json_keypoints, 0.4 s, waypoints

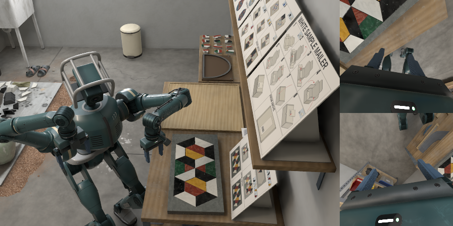R 320 -266 1161, 0 0 -100, 0 100 0, 110. L 411 63 997, 1 0 -100, -10 -99 0, 63. Base. Camera 1299 -648 2130, -58 53 -61, 69 72 -3
{"right": {"points": [320.0, -266.1, 1280.9, 320.0, -331.0, 1160.8, 320.0, -201.0, 1160.9]}, "left": {"points": [409.1, 63.2, 1117.1, 406.2, 21.8, 997.0, 414.9, 104.8, 997.3]}, "base": [0.0, 0.0, 0.000]}

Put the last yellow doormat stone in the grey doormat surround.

{"right": {"points": [320.2, -266.1, 1280.7, 320.2, -331.0, 1160.7, 320.1, -201.0, 1160.8]}, "left": {"points": [399.6, 57.8, 1117.6, 395.0, 15.6, 997.8, 405.0, 98.5, 997.4]}}
